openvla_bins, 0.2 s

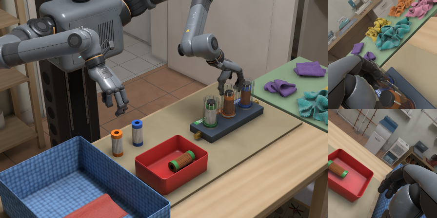R -155 -9 1705, 1 84 54, 65 40 -65, 49, tips 17 14 123, 26 79 125, 6 80 125, -13 40 67. L 238 -71 1967, 0 85 53, -86 27 -43, 50, tips 16 -12 124, 26 -79 125, 6 -79 124, -13 -42 57. Base. Camera 1990, -1 -84 -54

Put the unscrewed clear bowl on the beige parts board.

128 128 128 128 128 128 130 128 128 128 128 128 128 128 128 128 128 128 128 128 127 128 128 64 87 93 128 128 128 128 128 128 128 128 128 128 128 128 128 128 128
